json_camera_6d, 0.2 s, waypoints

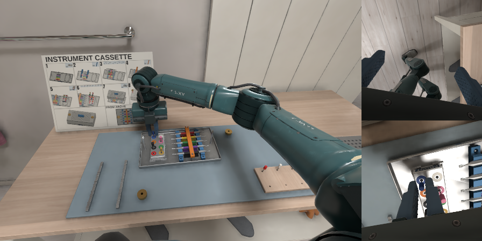R -101 42 616, 0 76 65, 99 -8 9, 13. L -487 245 218, -1 76 65, 30 -62 73, 110. Base. Camera 1310, 0 -76 -65
{"right": {"position": [-0.101, 0.042, 0.616], "rotation": [-0.118, -0.642, 0.757, 0.993, -0.077, 0.090], "gripper": 0.013}, "left": {"position": [-0.487, 0.245, 0.218], "rotation": [-0.953, -0.204, 0.224, 0.302, -0.616, 0.727], "gripper": 0.110}, "base": [0.000, 0.000, 0.000]}

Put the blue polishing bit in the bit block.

{"right": {"position": [-0.101, 0.042, 0.616], "rotation": [-0.118, -0.643, 0.757, 0.993, -0.076, 0.090], "gripper": 0.022}, "left": {"position": [-0.487, 0.245, 0.219], "rotation": [-0.953, -0.204, 0.224, 0.302, -0.616, 0.727], "gripper": 0.110}, "base": [0.000, 0.000, 0.000]}
